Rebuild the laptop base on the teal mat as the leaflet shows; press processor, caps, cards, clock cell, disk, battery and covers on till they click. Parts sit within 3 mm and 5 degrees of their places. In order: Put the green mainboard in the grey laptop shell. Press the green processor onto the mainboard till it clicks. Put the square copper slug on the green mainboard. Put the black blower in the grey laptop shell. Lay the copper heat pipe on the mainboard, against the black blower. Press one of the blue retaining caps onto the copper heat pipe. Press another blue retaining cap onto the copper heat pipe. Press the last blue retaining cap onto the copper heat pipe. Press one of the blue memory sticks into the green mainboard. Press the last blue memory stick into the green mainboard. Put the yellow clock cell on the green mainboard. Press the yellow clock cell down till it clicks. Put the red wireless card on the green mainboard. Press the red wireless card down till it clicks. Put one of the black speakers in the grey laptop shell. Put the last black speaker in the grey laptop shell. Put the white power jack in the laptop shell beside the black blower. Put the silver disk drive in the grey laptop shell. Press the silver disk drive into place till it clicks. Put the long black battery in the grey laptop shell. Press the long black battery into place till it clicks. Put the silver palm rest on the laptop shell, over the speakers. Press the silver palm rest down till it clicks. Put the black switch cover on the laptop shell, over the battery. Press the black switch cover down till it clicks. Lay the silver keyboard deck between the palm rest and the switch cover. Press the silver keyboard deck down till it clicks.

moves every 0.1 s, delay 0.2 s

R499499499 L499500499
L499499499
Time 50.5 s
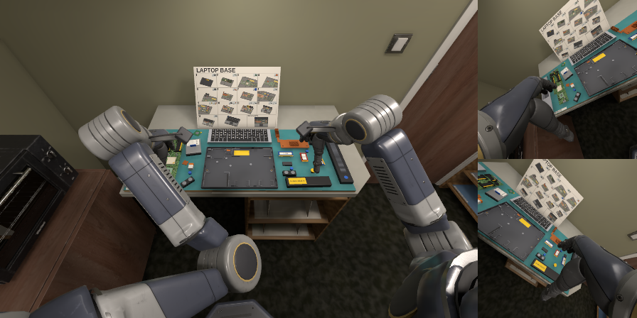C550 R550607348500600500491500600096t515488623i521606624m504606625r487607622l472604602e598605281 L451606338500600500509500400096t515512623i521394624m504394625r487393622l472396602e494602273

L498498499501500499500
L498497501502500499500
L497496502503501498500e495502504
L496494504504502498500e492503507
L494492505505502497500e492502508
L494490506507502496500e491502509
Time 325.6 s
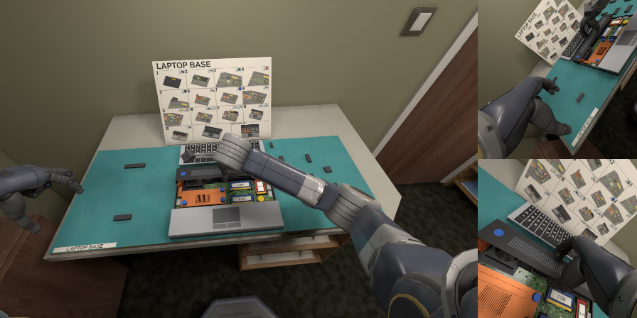C550 R488632351497600500491500600047t515515624i524577626m506577625r490542557l478541551e564606303 L403596300500600500466500406080t514501625i524406626m507405625r490460566l479461560e382592216

hold
Rt500504500i500497500m500497500
Rt500500499i501500500m499500500
R501499498t500499500i500502500m500502500
Rt500497500i500503500m500503500
Rt500497500i500503500m500503500
Rt500498500
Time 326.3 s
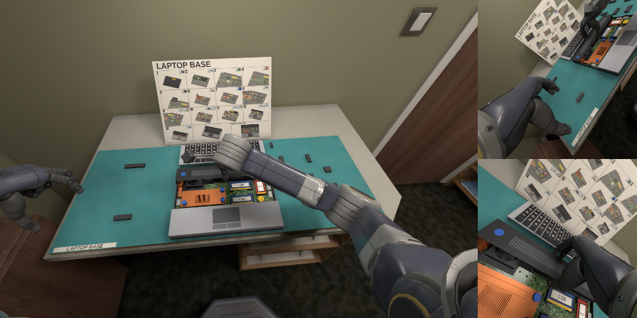C550 R488632351497600499491500600051t514513624i524579626m506579625r490542557l478541551e564606303 L403596300500600500466500406080t514501625i524406626m507405625r490460566l479461560e382592216

Ri500502500m500501500r500500501l500500501
Rt501500500r500499502
Rt501501500r500498506l501498505
Rl500499503
R501497499
R500493499500500499500r500500502l500500502
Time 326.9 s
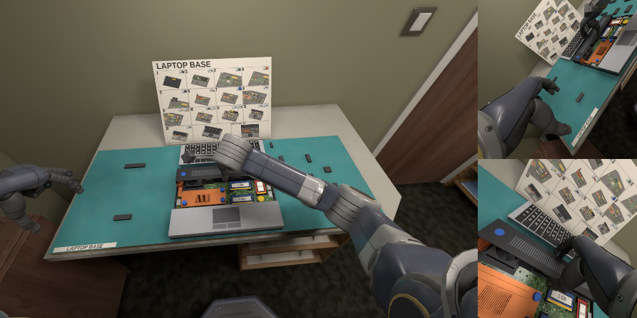C550 R488632351497600499491500600055t515512624i524582626m506581625r490541561l478540554e564606303 L403596300500600500466500406080t514501625i524406626m507405625r490460566l479461560e382592216

R501490497500500498500r500500502
R502490493501500497500r500500502
R502492488r500500502l500500502e500496504
R503496483r500500502
R504500484 L501499499
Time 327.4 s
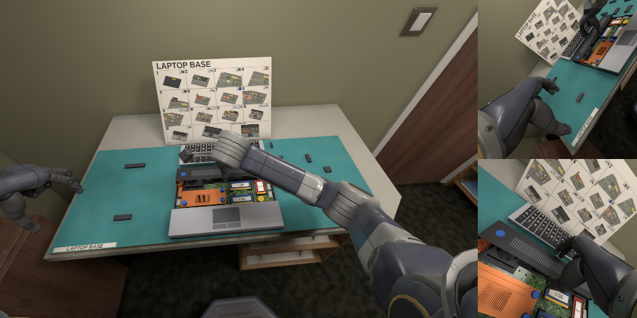C550 R488628349500600500491500600054t515512624i524582626m506581625r490540564l478540557e563604305 L403596300500600500466500406080t514501625i524406626m507405625r490460566l479461560e382592216

R503503489l501500501
R502505494
R501505497
R501504499
R501505499
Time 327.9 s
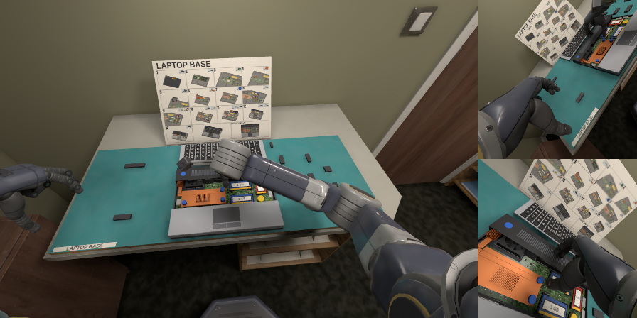C550 R489629344500600500491500600054t515512624i524582626m506581625r490540566l479540559e564606303 L403596300500600500466500406080t514501625i524406626m507405625r490460566l479461560e382591216

R501507499i499500500m501501500
R501509499
R501511499
R501512499
Rm501502501
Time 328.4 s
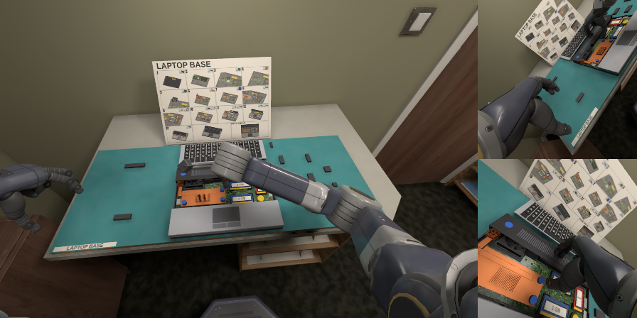C549 R488630345499600502491497600053t515512624i524581625m506580625r490540566l479540559e564607303 L403596300500600500466500406080t514501625i524406626m507405625r490460566l479461560e382592217

Ri500501500m501503501
hold
Rm501503502
Rm500504502
R501506498i500502501
R501496498
R501487499
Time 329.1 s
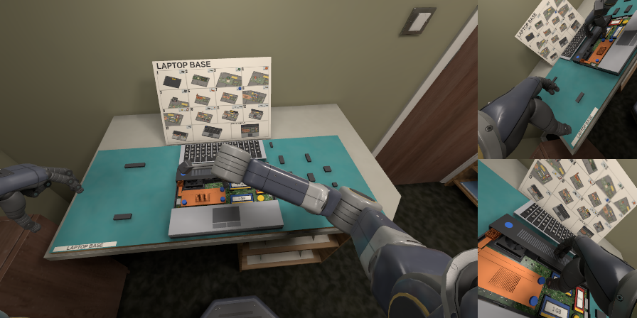C549 R488630345499600503491497600053t515512624i524581625m506580624r490540566l479540559e564607303 L403596301500600500466500406080t514501625i524406626m507405625r490460566l479461560e382591217

R502478500i500499500e496487511
R501476498m500498500
R501480498m500498499
R501487498
hold
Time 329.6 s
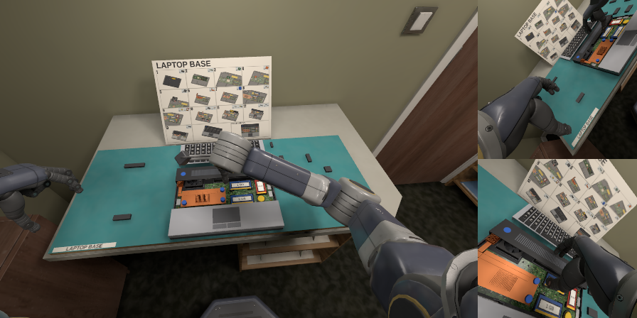C550 R489621344500600500491500600055t515512624i524582626m506583626r490540566l479540559e562602307 L403596300500600500466500406080t514501625i524406626m507405625r490460566l479461560e382591216

R501499500
hold
hold
Rt500499500i500501500m500499500
Rt500494501i498507501m499490497
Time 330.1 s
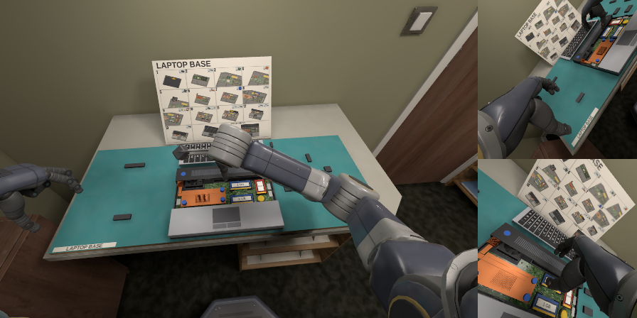C550 R489619344500600500491500600054t515512624i524582625m506582625r490540566l479540559e562601307 L403596300500600500466500406080t514501625i524406626m507405625r490460566l479461560e382591216

Rt500486501i495516501m499471480
Rt500480499i494518499m499465461
Rt500482498i494516497m500475456
Rm500490470
Rm501498487
Rm501499495
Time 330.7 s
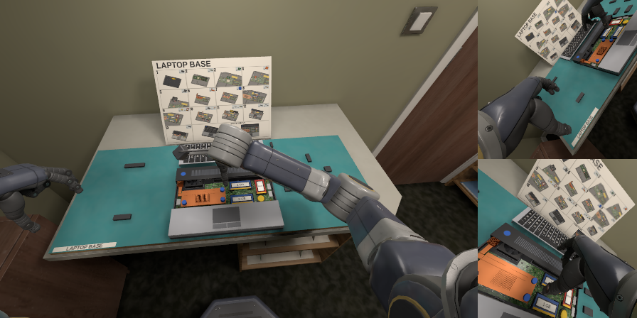C550 R489619344500600500491500600068t515491624i517603625m505545582r490540566l479540559e562601307 L403596300500600500466500406080t514501625i524406626m507405625r490460566l479461560e382591216

Rm501500498
R504500502t500512501i499492501 L503501502t501494500i500507500m500508500
R509501507t500516501i499489501 L506503508500498500500t501490500i500510500m500512500
R518502516t500514501i499488501 L511506518500496500500i500510500
R528503526t500511500i500487500 L517511529500493501500t500497500i500503500
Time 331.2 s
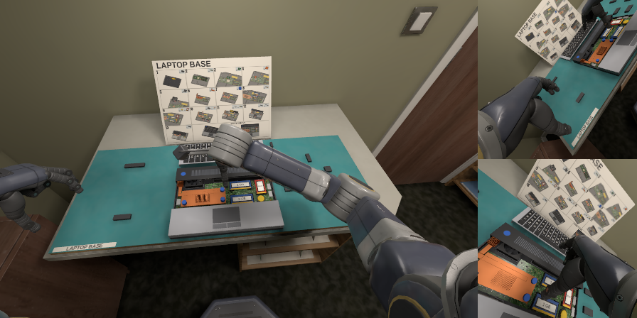C550 R490619345500600500491500600063t515494624i515601625m506544574r490540566l479540559e563602307 L404596301500600500467500406073t515498625i524409626m507409625r490460566l479461560e381591218

R537504534t500506500i500488500e526499493 L522515538500491501500t500498500i500503500
R542505539t500506500i500494500e527497492 L525516544501490500500t500498500
R543505540t500502500i500498500e524497492 L526517546501490500500
R543505540t500506500i500495500m500500499r500500499l500500499e520496494 L526518546501489500500t500501500i500500499m500501500
R542506538t500502500i500498500m499500500r500500499l500499501 L526518546501489501500t500496500i500503500m500503500r500500499l500499499
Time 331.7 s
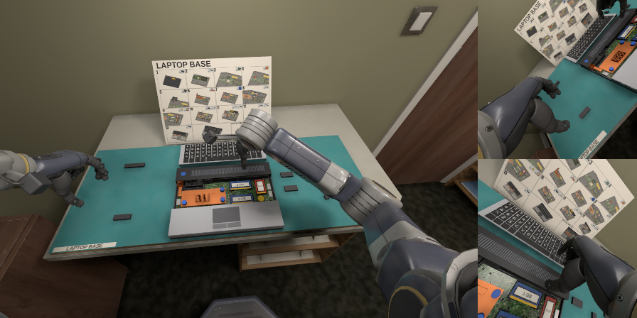C550 R507622362500600500491500600040t515509624i515585625m506544574r490540566l479540559e576601303 L414604320500600499481499402058t515491625i524417626m507417625r490460566l479461560e378591237

R539508535t500503500i500496500m500500499l500499500 L526517546501489501500t500498500i500500499m500501500r500500501l500499500
R529511526t500499500i500501500m500500501r500500501l500500501 L526517546501489500500t500497499i500502500m500501499r499500500e512498549
R515513514 L525518547501489500500t500500499i500499500m500499500r500500501e516498548
R505510504 L525518547501490500500m500499500l501501500e521499548
R501505499 L525518546501490500500e525499546
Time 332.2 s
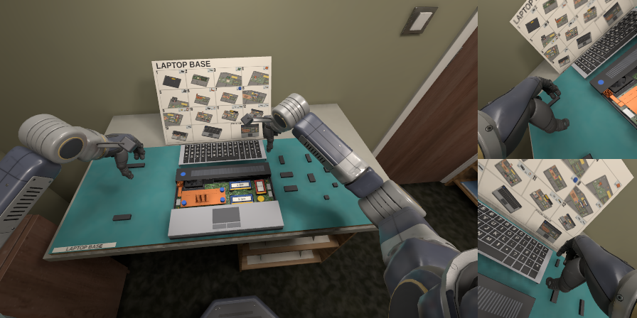C550 R526627380500600499491501600035t515512625i515581625m506544574r490540566l478539559e581601300 L427614346500600499501499400054t516488624i524419625m507419625r490460566l478460559e383590264

L524518544501490501500e528499542
L522519540501490501500e528500536
L516519529501493500500e523502525
L508517515501496500500e513504511
L502512504
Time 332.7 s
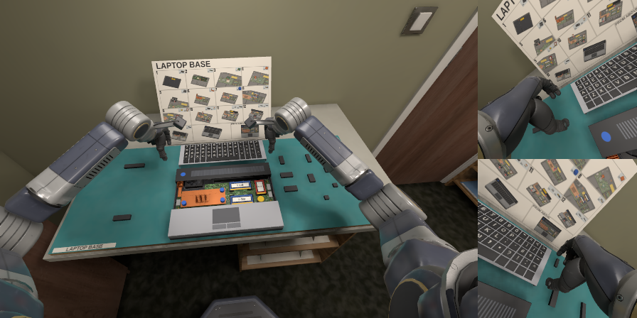C550 R526629380500600500491500600036t515511625i515582625m506544575r490540566l478539560e581601300 L440625369500600499519499402055t516488624i524418625m507418625r490460566l479461559e397589284

hold
R500499499
hold
hold
hold
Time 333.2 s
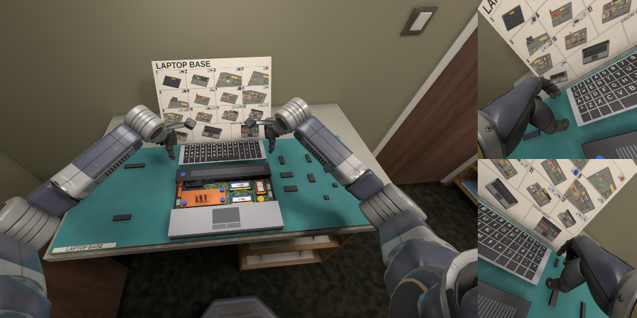C550 R526629380500600500491500600036t515511625i515582625m506544575r490540566l478539560e582601300 L441629372500600500521500402055t516488624i524418625m507418625r490460566l479461559e398591285

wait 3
R499503499 L501503499
R499507499 L501507499
R499511498 L501511499
R499513498500499500500 L501513499
R497512499 L504511499
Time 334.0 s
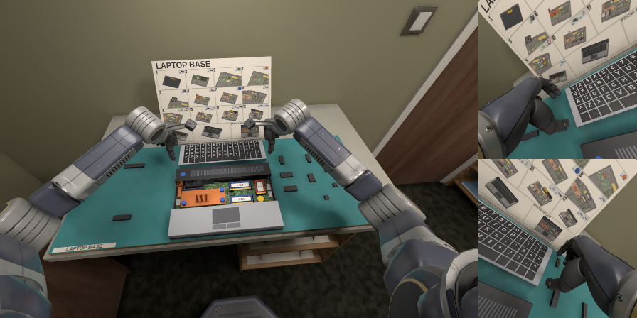C550 R526631380500600500491500600037t515511625i515582625m506544575r490540566l478539560e581603299 L441631372500600500521500402055t516488624i524418625m507418625r490460566l479461559e398592284

R495509499 L506508500
R494505498 L507505500
R495501498 L506501499
R496500498500500500500 L505500499t501500501
hold
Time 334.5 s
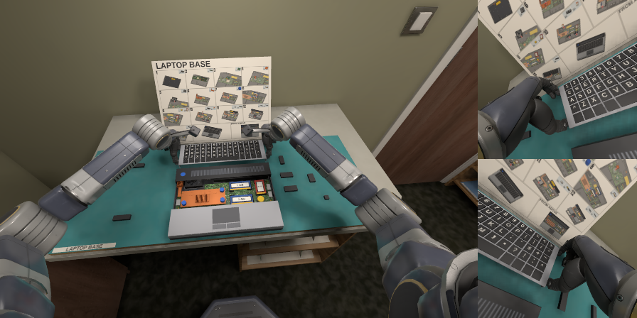C550 R524636380500600500490500600037t514511624i514582625m506544575r490540566l478539560e580604298 L443636372499600500521500402055t514488624i523418625m507418625r490460566l479461559e400594284

Rt503500500i502500501 Lt503501501
hold
R497499499t504500500 L503499499t504501500i502499500
R497496498i502499500 L503496499
R497491498t504500500 L503491499t505501500
R497482498t505500500i502499500 L504482499
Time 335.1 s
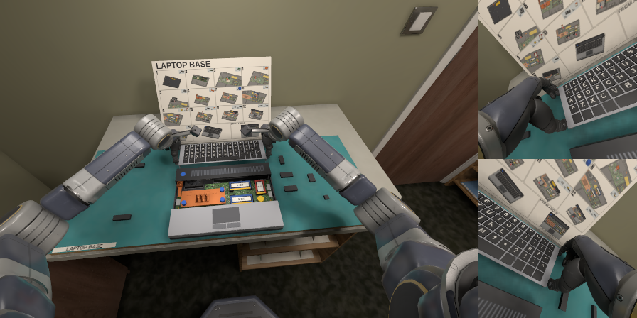C550 R524636380501600500491500600037t513511624i514583626m506544575r490540566l478539560e579604299 L443636372499600500521500402055t513488624i523418625m507418625r490460566l479461559e400594285

R497474496e502487509 L504474497t505501500i502500500e497487506
R497473488 L505473488e494488502
R498478478499499500500t505500500 L506478478t505501500e492494496
R499487469 L507487470499501499500t506501500
R500495463498500501500 L507494464498501499500
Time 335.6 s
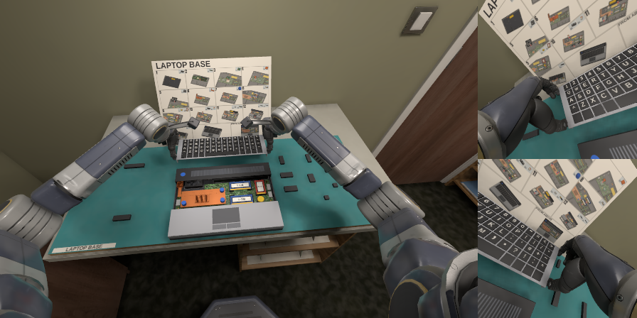C550 R524626377501600500491500600037t514511624i515582626m506544575r490540566l478539560e582601300 L443626369499600500522500402055t514488624i524418625m507418625r490460566l479461559e397590284

R500499461497500501500 L508498462
R500499461t506501501i502500500e507509487 L508499462498500499500i502500500e493507486
R500499461498499500500 L508499462e493505487
R500499461497499500500 L508499461498501499500t506501501e494506487
R499499461 L508499461498501499500e495507486
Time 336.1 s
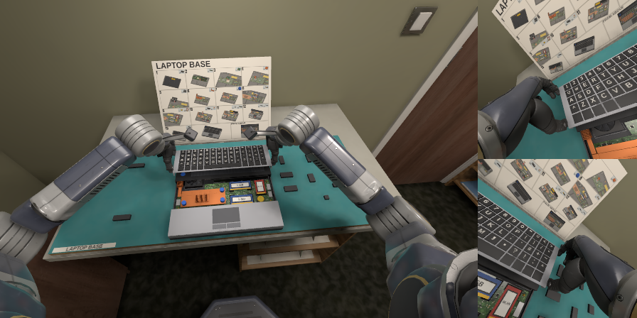C550 R526624358501600497491503600037t514511624i515582625m506544575r490540566l478539560e587606291 L445624351500600497522497402055t514488624i524418625m507418625r490460566l479461559e392594276

R499499462498499500500 L508500462497501499500t507502501e496506487
R499501465498499500500t507500500 L507501466e497506488
R499503470i502499500 L507502472
R498505481498499501500 L506505482499501499500t507501500
R497506491 L505507491
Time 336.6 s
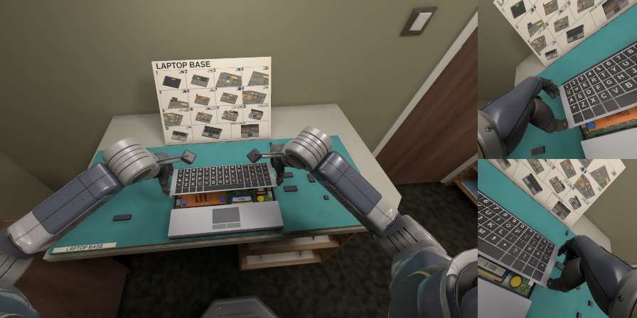C550 R528625340501600494491506599037t514511625i515583625m506544575r490540566l478539560e589612283 L447624332500600494522494403056t514489625i524418625m507418625r490460566l479461559e390597268

R496504496t507501499 Lt503499499i500501500m500501500r500500499
R496501497 Lt501494499i500504500m500504499r500500497l500499498
Rt507500499 L505499499l500500497
Rt507500500i501499500 Lt502496500i501503500m500501500r500500497
Lt503499500i501502500r500500497l500500498
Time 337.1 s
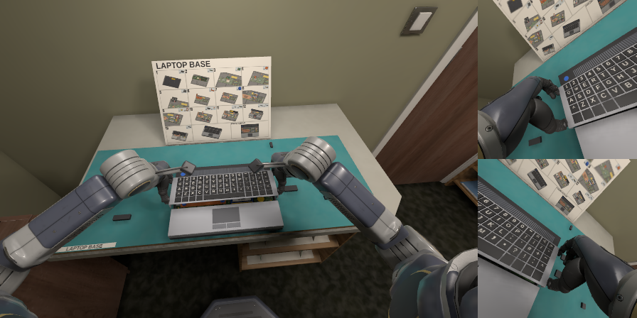C550 R528627337501600493491507599036t515511624i515582625m506544575r490540566l478539560e589613280 L447627329500600493522493403052t513487624i523418625m507420625r490460565l479461558e390599266

R498501497 L505501498i501501500m500498501r500499498
R498504497i501500500 L505503497500501500500t503501500m500498500
R498504498t506501501 L505503497r500500501l500499501
R498503498 L504503498l500500501
R497502499t506502501 L504502500r500500502
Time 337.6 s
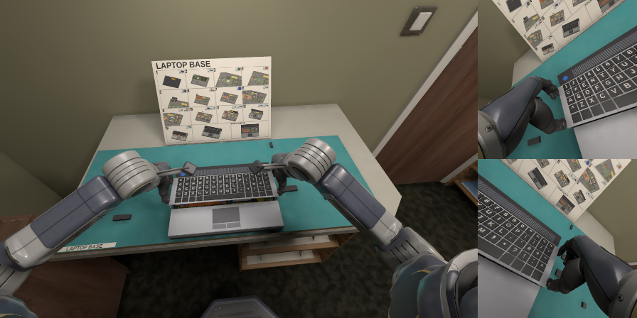C550 R528628336501600493490507599037t515511624i515582625m506544575r490540566l478539560e589614279 L448628328500600493522493403053t512486624i522417625m507419625r490459562l479461556e390599266

R497500500 L504500501t503501501l500500501
R497499501 L504499501i502501500
Ri501500501
R497500499502500501500 L503500499502501499500r500500501l501500501
R497501498504500501500 L504501498505501500500
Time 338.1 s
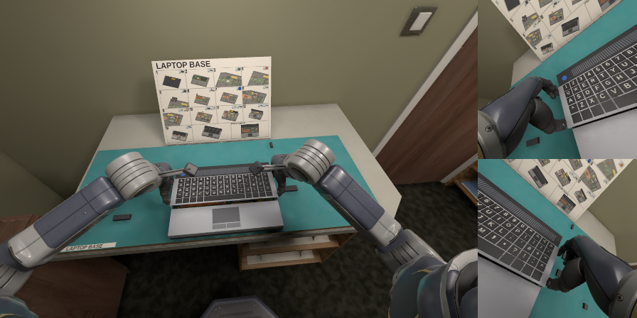C550 R528629337501600493490507599037t515511625i515582625m506544575r490540566l478539560e589614279 L448629329500600493522493403054t511487624i522418625m507419625r490459564l478460557e390600266

R497502496505500501500t506502499i501501500 L504501497505501500500
R497501496504500501500t502503500i500498500m500500499r500500499 L504501497504501499500
R496500497503500499500t501507499i501493499m500500497r500500497l501500498 L503504497503501498500m500499500
R495498497501499498500t501507500i501492499 L502506497502501497500
R496499497i501494500m500500497r500500497l501500497 L502505498501501497500
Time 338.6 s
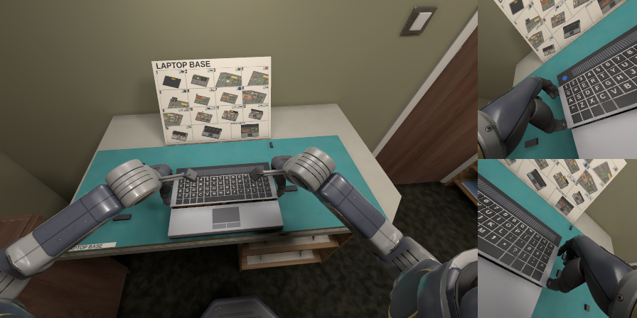C550 R528630337501600499491501600036t514512624i515582626m506544574r490540566l478539560e589617275 L448630329500600499522499402054t512487624i522418625m507419625r490459565l479460558e390602262

R497501497t502503500i501498500m500500497r500500497 L503503498
R498501498500500500500t502500500i501499500m500500497l500500498 L504501498
R500500498i501499500r500501498l500501498 L505499499
R500501498500499501500t502499500i501500500r500501500l500501500 L505499499500501500500
R499502498500499502500t502499500m500500501l500500501 L505499499500501501500
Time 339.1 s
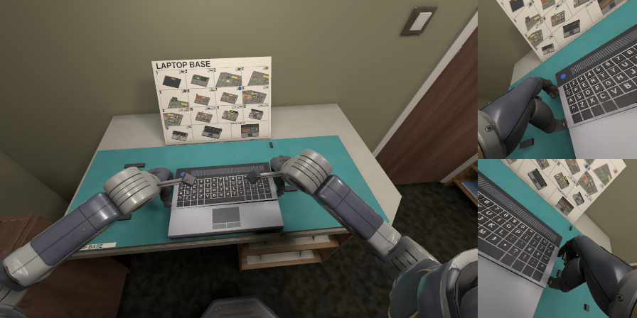C550 R528630337503600499491501600032t513515624i514580625m506544569r490540562l479539556e589616276 L448632329502600500522500402054t512487625i522418625m507418625r490459565l479460558e390603260

R499504498i501500500m500500502r500500502 L505498499500501501500
R498504498500499502500t502499500l500499502 L504499499500501501500e499496506
R498504498i501500500m500500502 L503500498
R498503498r500500501 L503501498500501500500
Rt502499500r500500501
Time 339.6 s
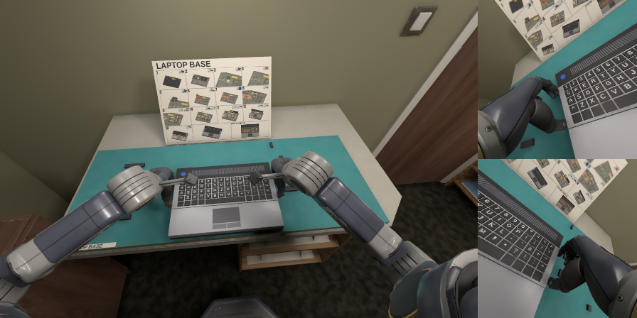C550 R528632337501600499491501600034t513514624i514581625m506544571r490541563l478539557e589618273 L448632329500600500522500402054t512487625i522418625m507418625r490459565l479460558e390602262

R498501498500500501500m500500501
hold
Rr500500501
R498500498500499500500l501500501 Lt503501500i501501500
R502500499t502498500i501501500m500500501 L498500499t503502500i501500500r500500501l500500501
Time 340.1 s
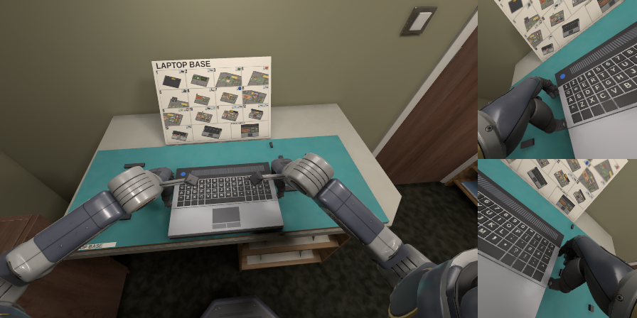C550 R528633337500600500491500600034t513513624i514581625m506544572r490540564l478539558e589618272 L448632329499600500522500402054t512487624i522417625m507418625r490459565l479460558e390602262

R505499500t502496500i501502500r500500501l500500501 L493500499t503503500i501499500m500498500
R507498500t502496500i501503500m500500502r500500501l500500501e505497498 L492499498t502504500i501498500m500497500
R507496500e506496500 L493496498
R504490499e503495505 L496491499
R501485499e501494510 L499486500
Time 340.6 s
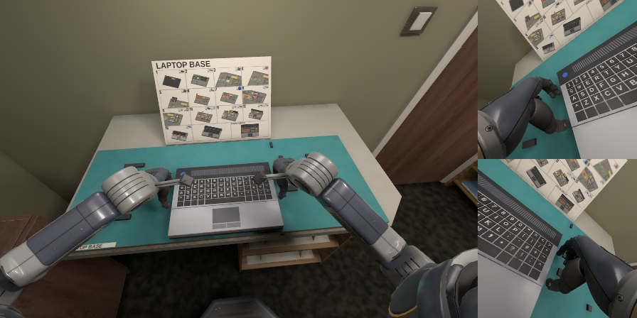C550 R530632337500600499490501600039t515510624i515584625m506544574r490540566l479539559e590617271 L445632329500600500521500402060t515491624i524416625m507415625r490459565l479460559e388601259

R496487499e499494512 L504487500
R493492499e498496512 L508491500
R490496498 L511496499
R489500498 L512499500
R492503498 L508503500
